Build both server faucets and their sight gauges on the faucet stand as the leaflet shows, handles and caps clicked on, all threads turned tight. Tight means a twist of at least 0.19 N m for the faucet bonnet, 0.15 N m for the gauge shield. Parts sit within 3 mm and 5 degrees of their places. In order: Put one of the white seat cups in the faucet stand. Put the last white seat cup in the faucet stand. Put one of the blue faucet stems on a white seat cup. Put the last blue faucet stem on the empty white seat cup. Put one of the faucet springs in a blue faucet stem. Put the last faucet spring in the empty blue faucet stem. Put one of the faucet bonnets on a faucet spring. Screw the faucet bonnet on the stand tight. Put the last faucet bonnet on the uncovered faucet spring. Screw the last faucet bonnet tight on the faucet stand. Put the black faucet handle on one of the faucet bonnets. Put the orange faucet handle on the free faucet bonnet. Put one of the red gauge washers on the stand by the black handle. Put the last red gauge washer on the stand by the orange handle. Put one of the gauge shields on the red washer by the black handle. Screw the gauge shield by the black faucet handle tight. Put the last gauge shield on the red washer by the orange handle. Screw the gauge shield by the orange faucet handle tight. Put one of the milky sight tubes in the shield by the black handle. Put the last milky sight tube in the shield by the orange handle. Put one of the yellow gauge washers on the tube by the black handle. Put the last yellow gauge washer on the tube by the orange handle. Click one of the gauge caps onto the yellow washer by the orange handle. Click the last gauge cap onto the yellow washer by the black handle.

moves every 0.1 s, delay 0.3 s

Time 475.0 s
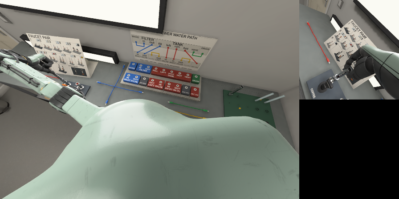C565 R333636366502600506473495596000t508546649i531568650m508554588r486549578e417598292

Rt500498500i501503500
Rt498497500i503505500
hold
Rt497500500i504501500
Rt496502500i504498500
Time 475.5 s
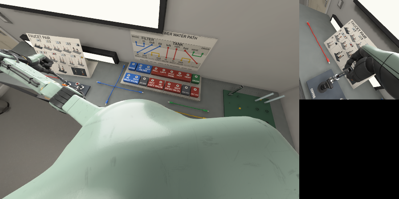C565 R333636366502600506473495596000t509544648i530570650m508554588r487549578e417598292

Rt496503500i504497500
Rt498504500i502496500
Rt502505500i499495499
Rt506507500i496494499
Rt507507499i495493498
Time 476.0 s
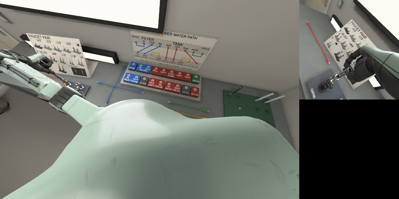C565 R333636366502600506473495596001t504543648i536572650m508554588r486549578e417597292

Rt507504499i496496499
Rt506504500
Ri498498499
hold
Rt506504499
